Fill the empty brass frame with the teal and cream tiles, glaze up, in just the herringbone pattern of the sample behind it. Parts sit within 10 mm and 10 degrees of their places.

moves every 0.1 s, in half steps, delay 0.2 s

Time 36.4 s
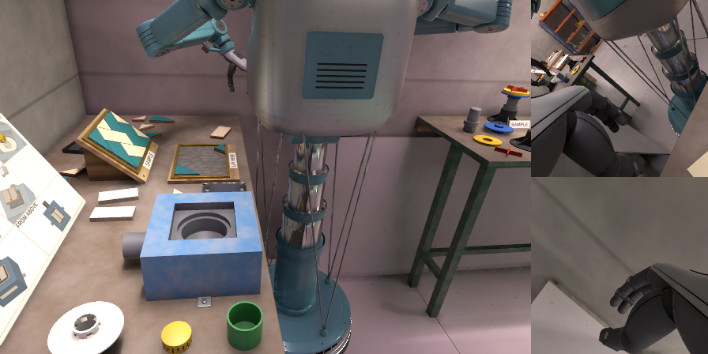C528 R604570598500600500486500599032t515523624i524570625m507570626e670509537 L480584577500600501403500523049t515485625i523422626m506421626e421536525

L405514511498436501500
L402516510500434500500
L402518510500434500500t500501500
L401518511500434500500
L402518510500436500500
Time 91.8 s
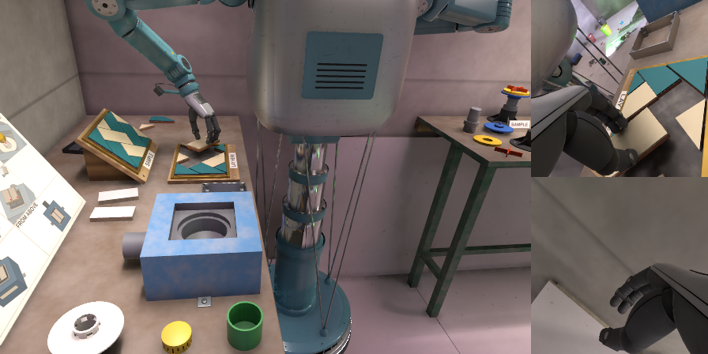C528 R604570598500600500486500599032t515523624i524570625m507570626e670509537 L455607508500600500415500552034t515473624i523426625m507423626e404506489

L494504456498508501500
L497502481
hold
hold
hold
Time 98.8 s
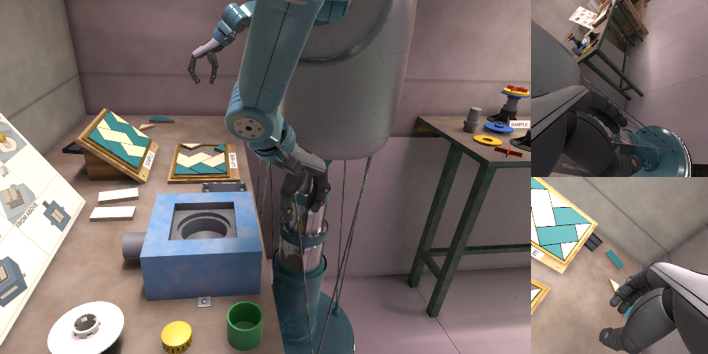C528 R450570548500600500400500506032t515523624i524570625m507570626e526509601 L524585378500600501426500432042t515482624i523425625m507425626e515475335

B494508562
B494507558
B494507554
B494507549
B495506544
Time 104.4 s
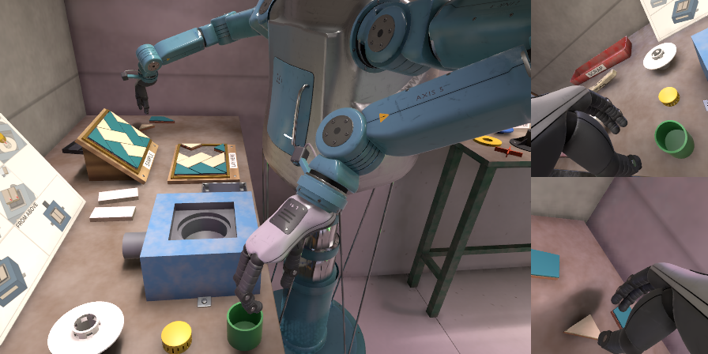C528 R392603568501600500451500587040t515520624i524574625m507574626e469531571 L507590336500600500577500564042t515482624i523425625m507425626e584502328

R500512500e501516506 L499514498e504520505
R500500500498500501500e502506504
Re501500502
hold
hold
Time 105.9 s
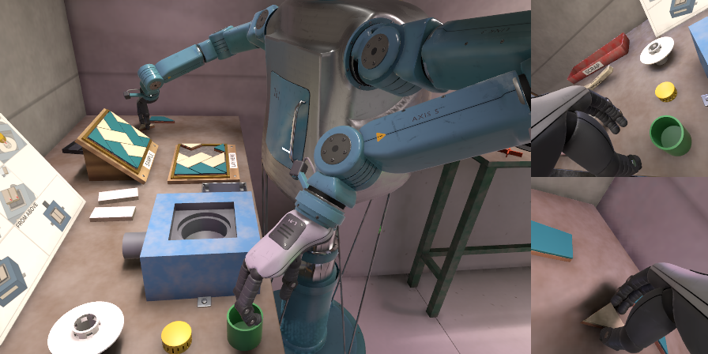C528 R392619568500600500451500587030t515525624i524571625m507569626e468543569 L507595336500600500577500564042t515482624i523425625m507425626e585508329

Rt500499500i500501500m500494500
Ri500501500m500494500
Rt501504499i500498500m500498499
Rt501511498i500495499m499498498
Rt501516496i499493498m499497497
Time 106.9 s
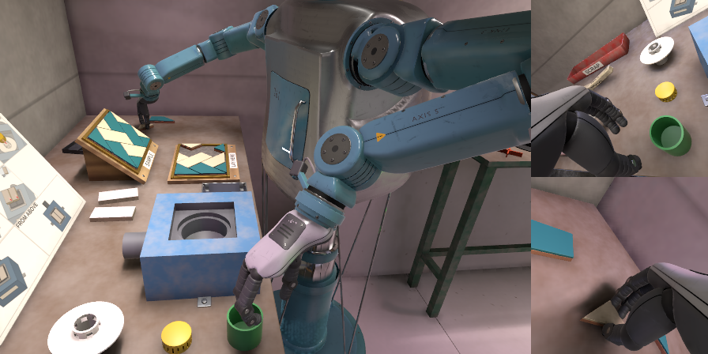C528 R392619568500600500451500587020t515530624i524568625m506561625e468543569 L507595336500600500577500564042t515482624i523425625m507425626e585508329

R500498500
R500492500
R500482500
R500472500
R503466496500492500500
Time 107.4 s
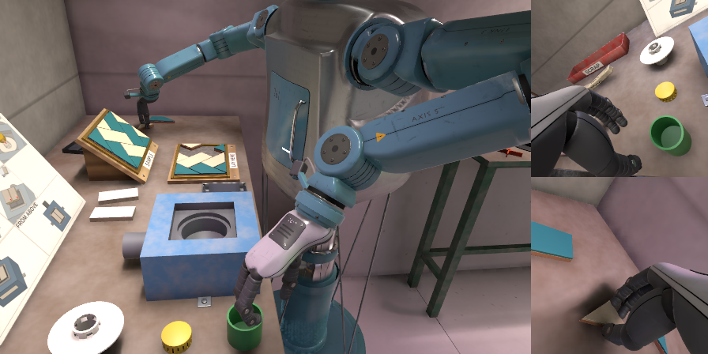C528 R392618568500600500451500587020t515530624i524568626m506561625e468542569 L507595336500600500577500564042t515482624i523425625m507425626e585508329

R507462488500480500500
R516460479500464500500
R524460466498446501500
R529468455498434501500
R533478448497430499500
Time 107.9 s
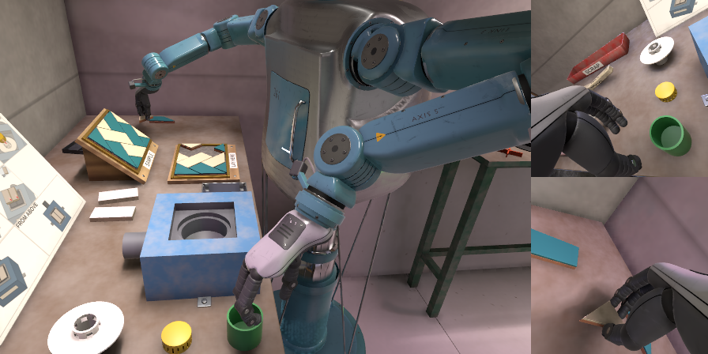C528 R394608565500600501435499576019t515530624i524568626m506561625e471534573 L507595336500600500577500564042t515482624i523425625m507425626e585508329

R533486446499428498500
R536490447500428500500
R540494449498428501500
R545496451497428499500
R551498455499428498500
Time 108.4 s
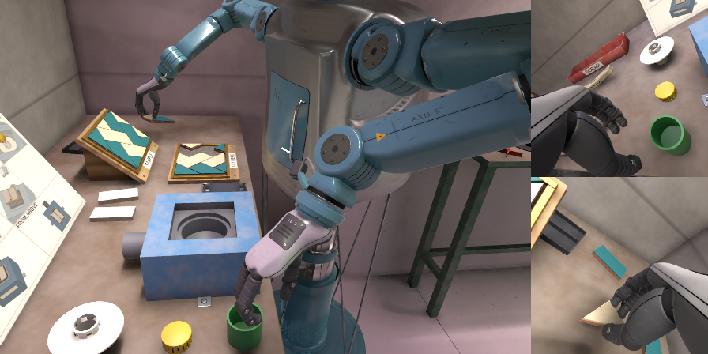C528 R403603551499600500402499521019t515530624i524568626m506561625e479517577 L507595336500600500577500564042t515482624i523425625m507425626e585508329

R558500456500430500500
R567506456500432500500
R577510458499434498500
R585514460499436498500
R592518461497440499500
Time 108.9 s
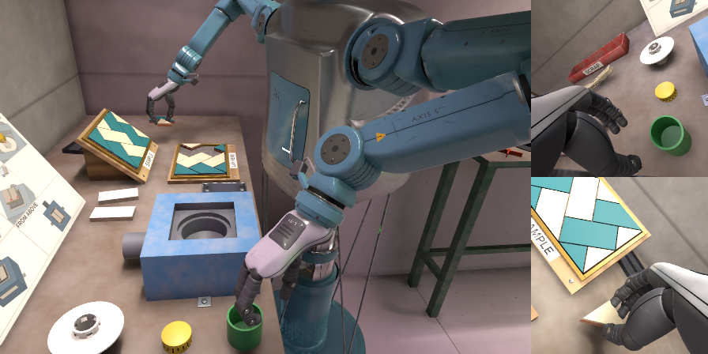C528 R416603540500600500407500464019t515530624i524568626m506561625e482505576 L507595336500600500577500564042t515482624i523425625m507425626e585508329

R597520461497442499500
R599518460499444498500e496488495
R598516463502446499500e489488492
R597514466500446500500
R586512471499452498500t500511497i499493498
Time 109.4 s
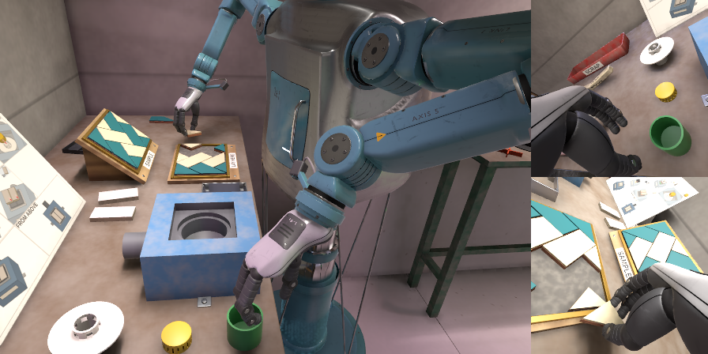C528 R443608528500600500444500417019t515530624i524568626m506561625e483501576 L507595336500600500577500564042t515482624i523425625m507425626e585508329

R565510479499464498500
R540506487500478500500
R518502496
hold
hold
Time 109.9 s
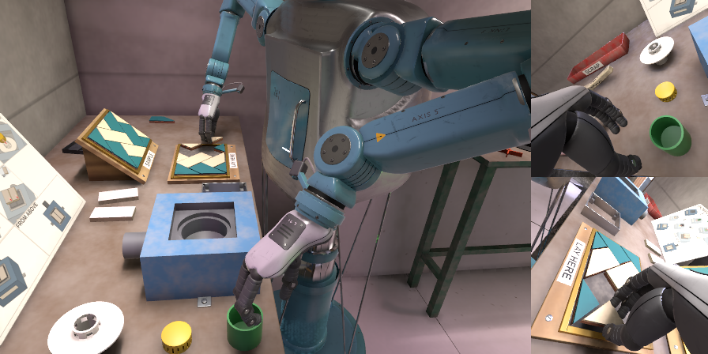C528 R460611522500600500474500404019t514530624i524567625m506561625e481500574 L507595336500600500577500564042t515482624i523425625m507425626e584508329

hold
hold
R501506502502506499500
R501510502502508499500
R500512500500506500500
R500514500
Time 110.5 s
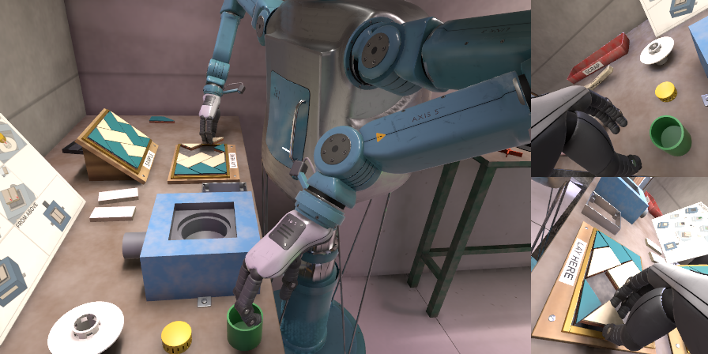C528 R460611522500600500472500404019t514530624i524567625m506561625e481500575 L507595336500600500577500564042t515482624i523425625m507425626e585508329

R502514499
R500510500t501508498i499495498m500496498
R500506500t500503500i500498500m500499500
R500504500t500499500i500501500m500501500
Rt500499500i500502500
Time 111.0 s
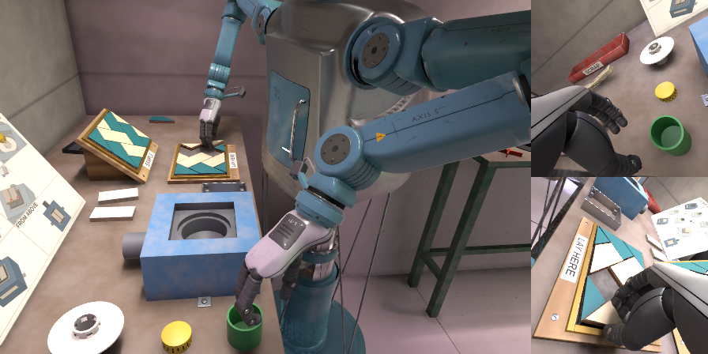C528 R460614522500600500470500405020t514530624i523567625m506561625e482504576 L507595336500600500577500564042t515482624i523425625m507425626e585508329

Rt500498500i500502500m500502500
Rt500498500i500503500m500503500
Rt501495500i500505500m500508500
Ri500502500
Ri500499500m500505500
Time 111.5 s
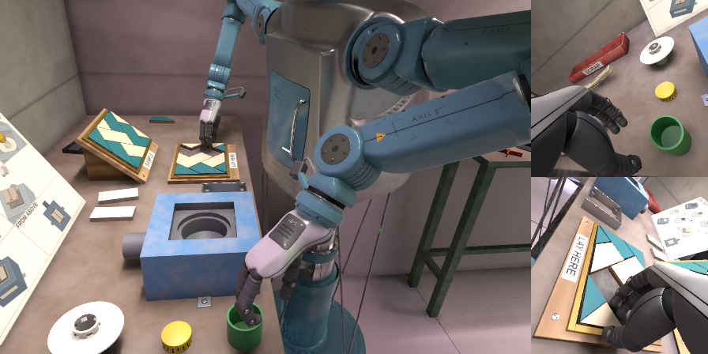C528 R460615522500600500470500405026t513527624i524571625m506564626e482505576 L507595336500600500577500564042t515482624i523425625m507425626e584508329

R500496500t501498500i500498500
R500488500
R495480507500508500500t501494500i500505500m500506500
R484474517500520500500
R471474532500538500500
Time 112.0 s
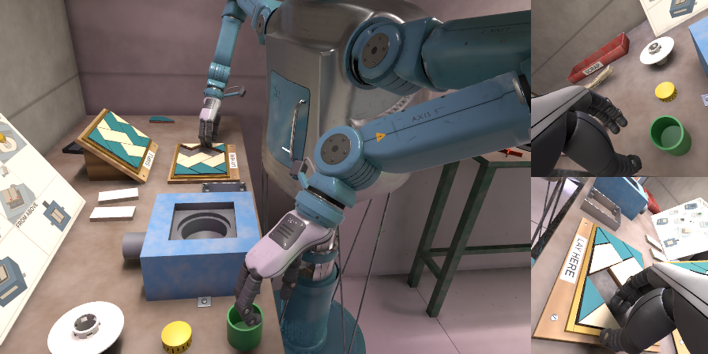C528 R460613522500600500470500405033t515523624i524571625m506571626e482503576 L507595336500600500577500564042t515482624i523425625m507425626e584508329

R456476551500558500500
R445480560498570501500
R440486565498574501500
R440492565500576500500
R438494564500576500500
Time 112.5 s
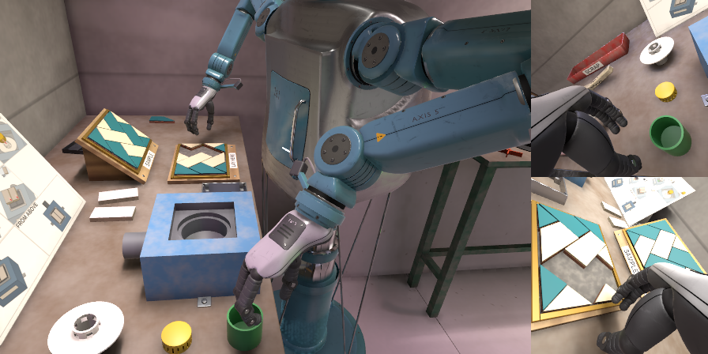C528 R451607532500600500435500424044t515518624i524576625m506576626e496501579 L507595336500600500577500564042t515482624i523425625m507425626e584508329

R438492564501576502500
R438494564501576502500
R438496564501576502500
R438496564503576501500
R438498564503576501500
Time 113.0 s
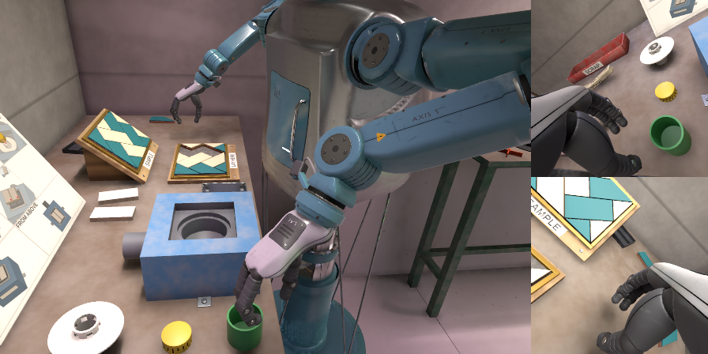C528 R434606551501600499400500491044t515518624i524576625m506576626e512517584 L507595336500600500577500564042t515482624i523425625m507425626e585508329

R436500565501576502500
R436502565501576502500
R438502564503574501500
R438504564502574499500
R438504564502576499500
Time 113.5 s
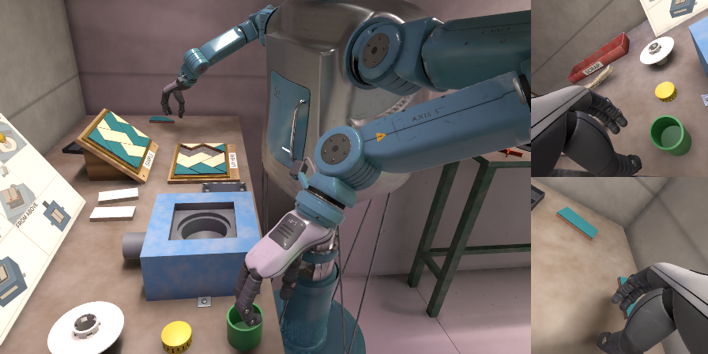C528 R420606567500600499415501552044t515518624i524576625m506576626e501526584 L507595336500600500577500564042t515482624i523425625m507425626e585508329

R437506562503576501500
R439508561503574501500
R446508553501564502500
R459504540501548502500
R476502523502528499500
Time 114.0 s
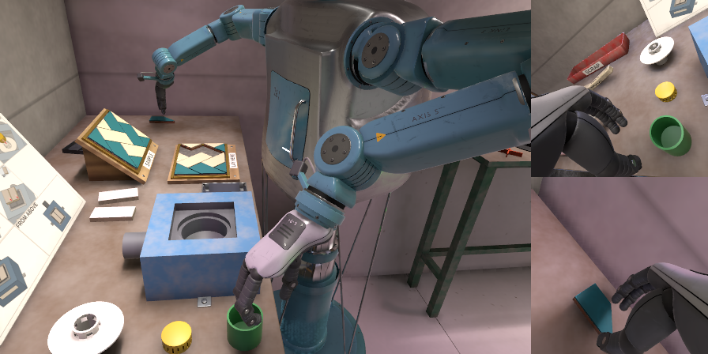C528 R403608586500600500473500596044t515518624i524576625m506576626e477527577 L507595336500600500577500564042t515482624i523425625m507425626e584508329

R489502510502512499500
hold
hold
hold
R501516497
R501532497500498500500
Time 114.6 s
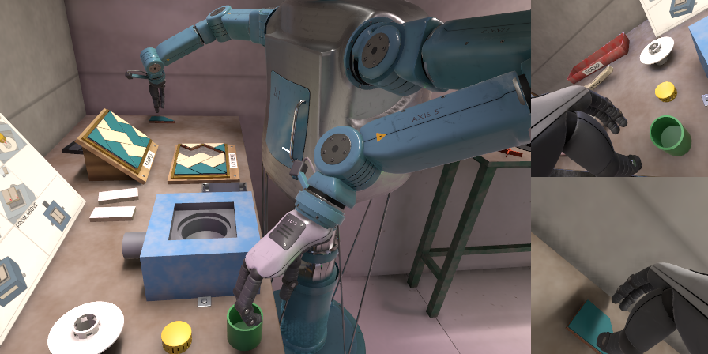C528 R399608590500600500492500600044t515518624i524576625m506576626e466528571 L507595336500600500577500564042t515482624i523425625m507425626e584508329

R500538500
R500534500
R499524498
R500514500
hold
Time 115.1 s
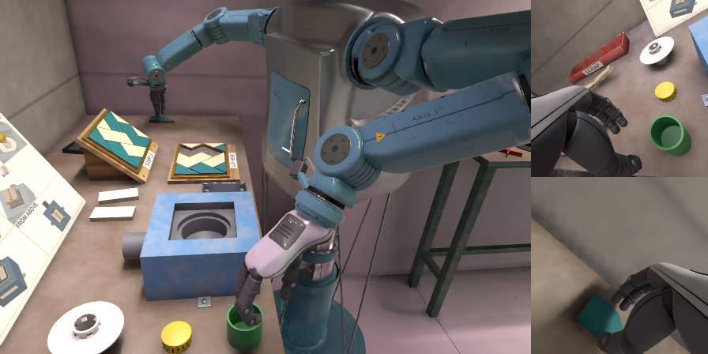C528 R399616590500600500491500600044t515518624i524576625m506576626e464530569 L507595336500600500577500564042t515482624i523425625m507425626e584508329

R500502500
R500502500t500503500i500498500
Rt500505500i500495500
hold
Rt500504500i500495500
Rt500504500i500495500
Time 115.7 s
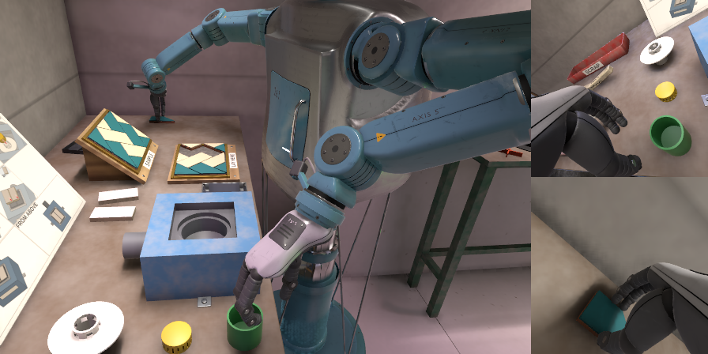C528 R399617590500600500491500600041t515519624i524575625m506576625e463530568 L507595336500600500577500564042t515482624i523425625m507425626e584508329

Ri500495500
Rt500504500i500499500
R499504498498498501500
Rt500504500
Rt500504500
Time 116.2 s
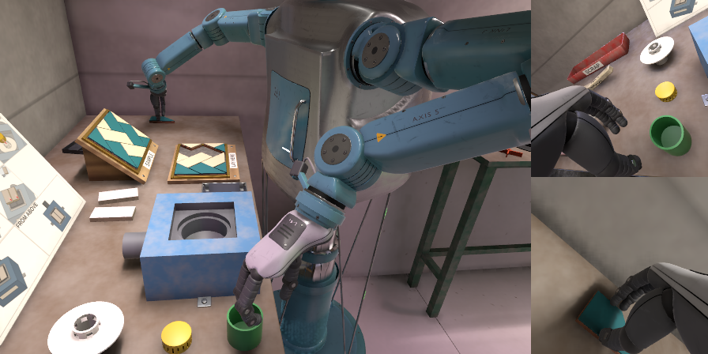C528 R399617590500600501491499600035t515523624i524571626m506576625e463530568 L507595336500600500577500564042t515482624i523425625m507425626e584508329

Rt500504499i500496499m500497499
Rt501510498i499493499m500494499
Rt501515496i499490498m500492498
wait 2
R500500500
R500496500
R500486500
R501474497500498500500
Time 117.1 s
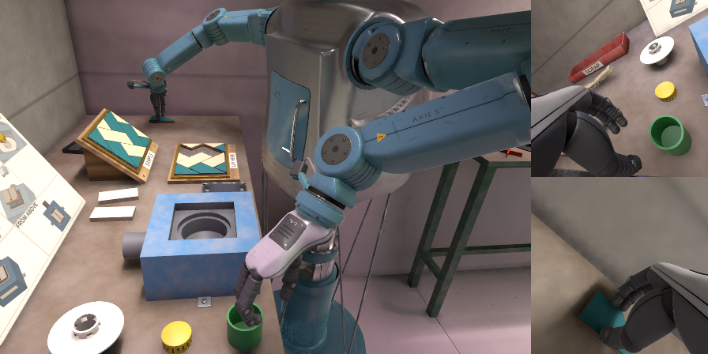C528 R399617590499600500490500600034t515525624i524572626m506575625e464530568 L507595336500600500577500564042t515482624i523425625m507425626e584508329

R509468487500488500500
R516468470500476500500
R529470450502458499500
R535474431501444497500
R542480422499436498500e570496533
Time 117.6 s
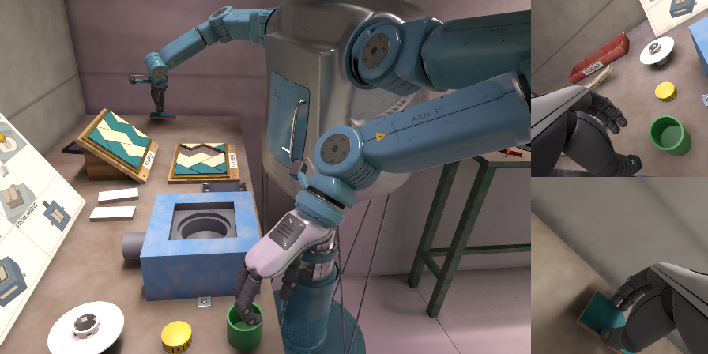C528 R401611587499600500481500598034t514525624i524572626m506575625e469528572 L507595336500600500577500564042t515482624i523425625m507425626e584508329

R545488420499434498500e570504526
R545494420498434501500
R544496418498434501500
R545498420499434498500
R545498420499434498500
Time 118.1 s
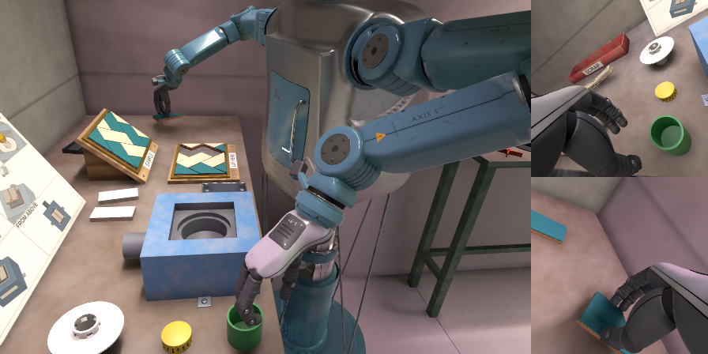C528 R411606567500600501432499573034t514525624i524572626m506575625e487527581 L507595336500600500577500564042t515482624i523425625m507425626e585508329

R544498421499434498500e538500508
R544500421497434499500
R544502421497434499500
R545504420499434498500
R544504421500434500500
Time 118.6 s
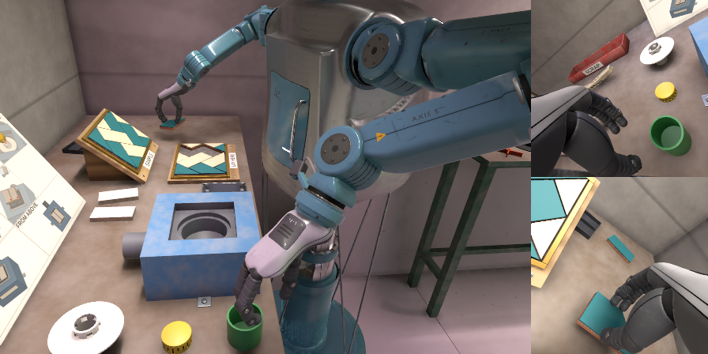C528 R423606546500600501402500520034t514525624i524572626m506575625e498526583 L507595336500600500577500564042t515482624i523425625m507425626e585508329

R544506421498434501500
R544506421497434499500
R545508420499434498500e473496495
R544508421500436500500e465500493
R542508426500438500500e459502489
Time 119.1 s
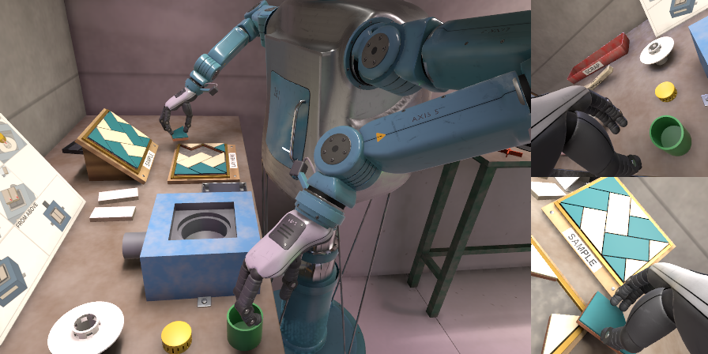C528 R433607526499600500406499466033t514525624i524572626m506575625e497523583 L507595336500600500577500564042t515482624i523425625m507425626e584508329

R534506441499450498500
R522504458499466498500
R512502479500482500500
hold
hold
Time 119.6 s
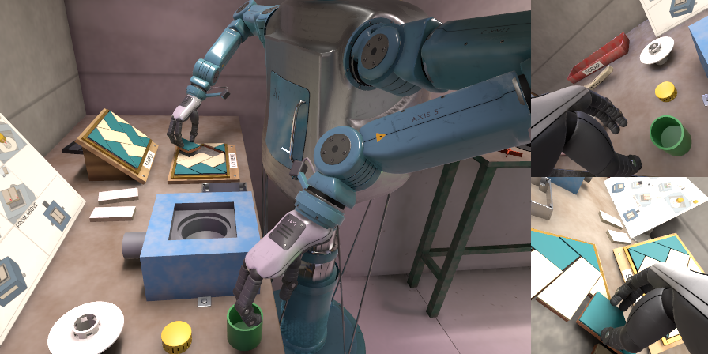C528 R443609507500600500438500422033t514525624i524572626m506575625e487523581 L507595336500600500577500564042t515482624i523425625m507425626e585508329

hold
hold
R499502503499506498500
R500506504499508498500
R500514504500506500500
R500518500
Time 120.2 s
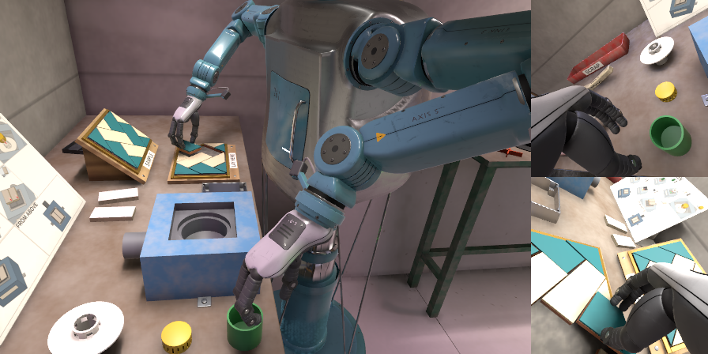C528 R444609506500600500439500421033t514525624i524572626m506575625e487524581 L507595336500600500577500564042t515482624i523425625m507425626e585508329

R500518500
R500514500
R500508500t502510498i499494499m500495499
R500504500t501501499i500499499m500498499
Rt501495500i500502500m500499500
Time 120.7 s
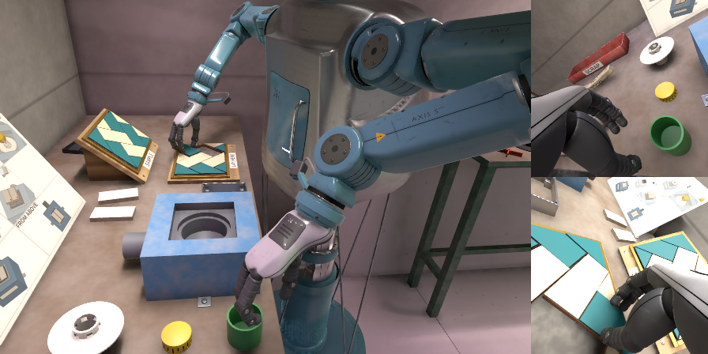C528 R444613507500600500437500423033t514525624i524572626m506575625e485525580 L507595336500600500577500564042t515482624i523425625m507425626e585508329

Rt501494500i500503500
Rm500500501
hold
Rt500499500
hold
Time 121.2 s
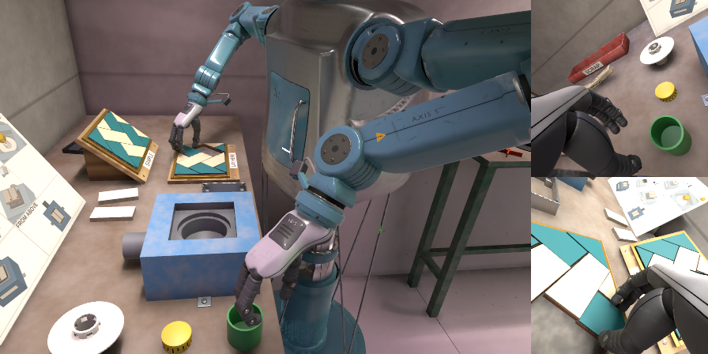C528 R444614507500600500437500423038t515520624i524573625m506574625e485525580 L507595336500600500577500564042t515482624i523425625m507425626e585508329

R504496500500498500500
R516488501500492500500
R534484501500484500500t500506500i500494500m500493500
R554486500500478500500t500512500i500488500m500488500
R563492502500474500500t500512500i500488500m500489499
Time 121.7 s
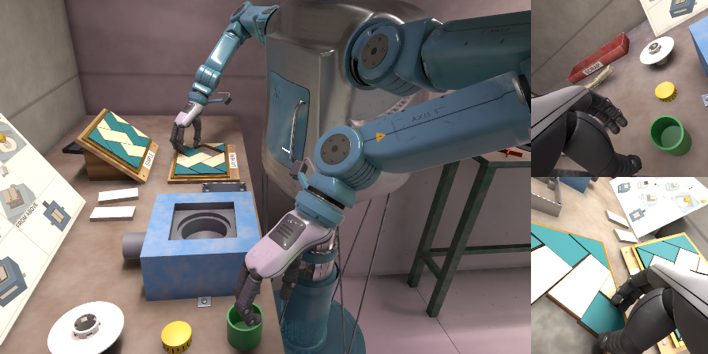C528 R445613507500600500439500421040t515519624i524574626m506574626e486524580 L507595336500600500577500564042t515482624i523425625m507425626e585508329

R568496502500472500500t500504500i500494500
R559500502500474500500t500504500i500497500
R543500501499482498500t500502499i500498499m500498499
R525508501499490498500t500501500i500499500m500499500
R511520499t500502499i500498499
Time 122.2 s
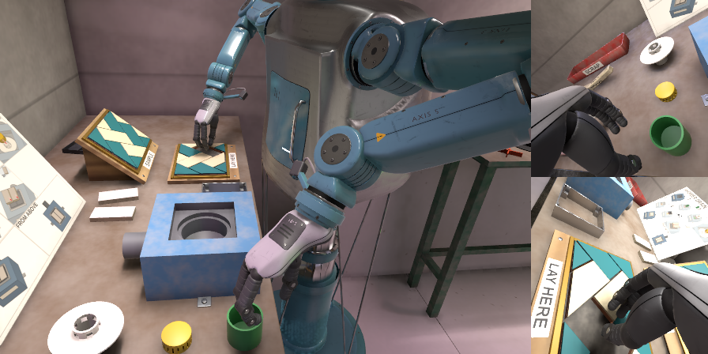C528 R460610507499600500456500410018t515530624i524563626m506562625e492518582 L507595336500600500577500564042t515482624i523425625m507425626e585508329

R502526499500498500500t501507498i499496499m500498499
R500522500t500501500i500499500m500501500
R502514499t500503500i500499500m500499500
R506506495t500505498i500498499m500497499
R506502495t500498501i500502501m500500501
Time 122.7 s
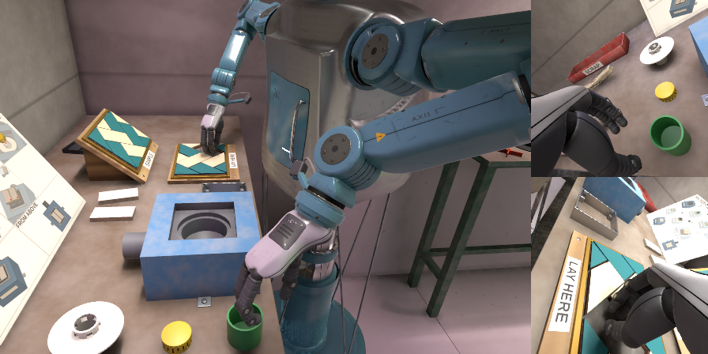C528 R464615507500600500463500407009t516535623i523559625m506560624e491520582 L507595336500600500577500564042t515482624i523425625m507425626e585508329

R506500495i500503501
R505500497
R504500498m500501500
R504500498
hold
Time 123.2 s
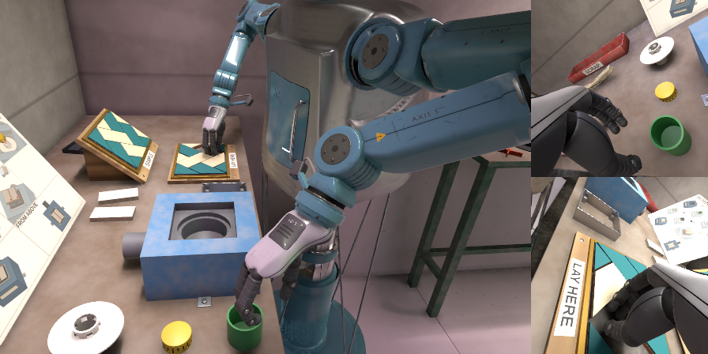C528 R465616506500600500463500407012t515534624i524561625m506561625e491522582 L507595336500600500577500564042t515482624i523425625m507425626e585508329

hold
hold
R498494501
R494486505t500498500i500502500m500502500
R481474516500508500500t500492500i500508500m500508500
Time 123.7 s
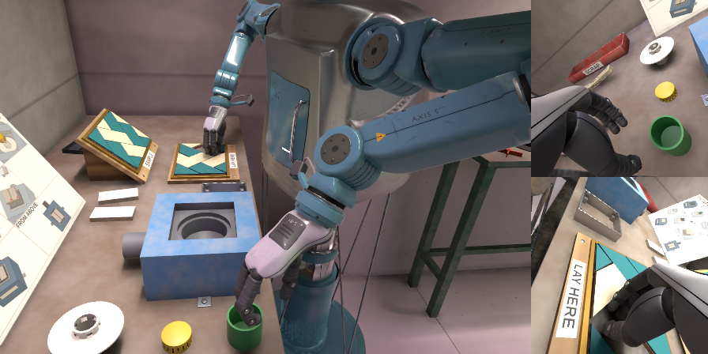C528 R466616506500600500463500407014t515532625i524561626m506561625e491522582 L507595336500600500577500564042t515482624i523425625m507425626e585508329

R466468530500516500500t500487500i500513500m500513500
R443468548500526500500t500487500i500513500m500513500e513448498
R423472565502536499500i500508500e501442493
R413480572502540499500e490448489
R408488572500542500500e483464488
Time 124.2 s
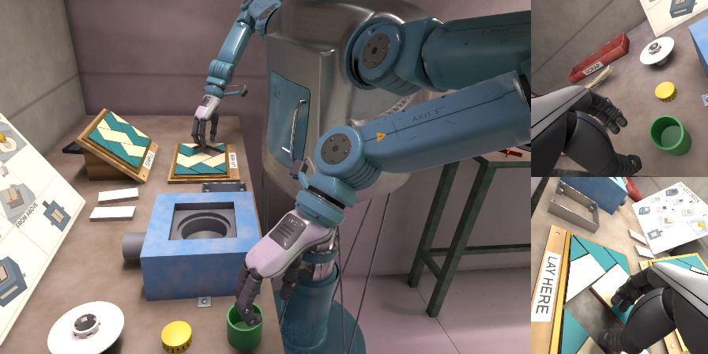C528 R457608514500600500450500414040t515520625i524575626m506574625e494514582 L507595336500600500577500564042t515482624i523425625m507425626e585508329

R405492569500542500500
R401492566501542502500
R399494563501542502500
R398496559501542502500
R394498552501542502500
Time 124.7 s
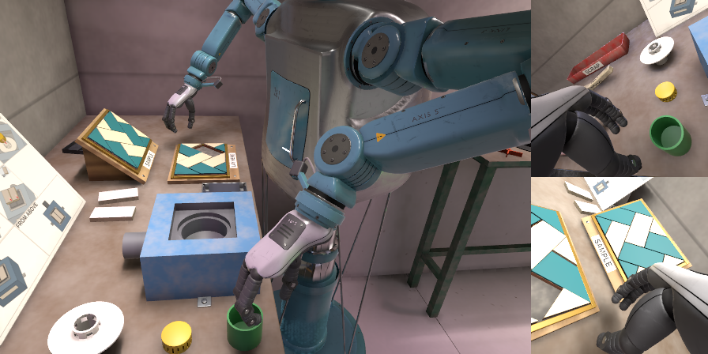C528 R432606532501600500421500439044t515517625i524576626m506577625e490506579 L507595336500600500577500564042t515482624i523425625m507425626e584508329

R390498547501542502500
R389500541500544500500
R387502538502544499500
R385504530503542501500
R383506524501542502500
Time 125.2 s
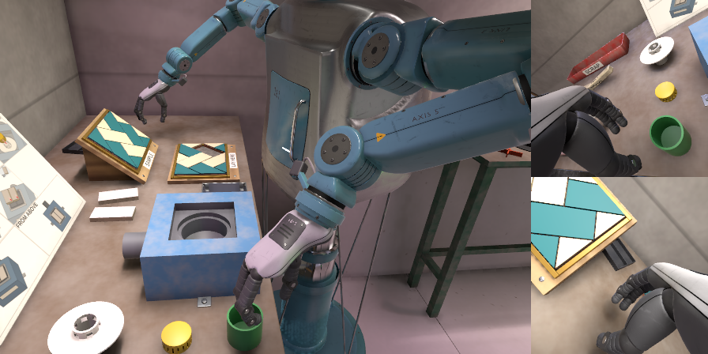C528 R404605545501600499403501474044t515517625i524576626m506577625e482515578 L507595336500600500577500564042t515482624i523425625m507425626e584508329

R381506521501542502500
R382508518503542501500
R384508513504540503500
R390508507504538503500
R411506504503530501500
